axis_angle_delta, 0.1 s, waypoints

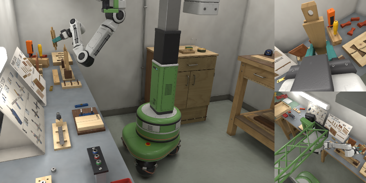R 735 -326 253, 83 -31 -46, -39 -92 -8, 39. Base. Camera 790 1682 622, -33 -86 -38, -94 34 4

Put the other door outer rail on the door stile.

position: -6.6 -6.0 -7.1; rotation: -0.25 -0.27 0.93 22.8; gripper: 0.0
base: 0.0 0.0 0.0
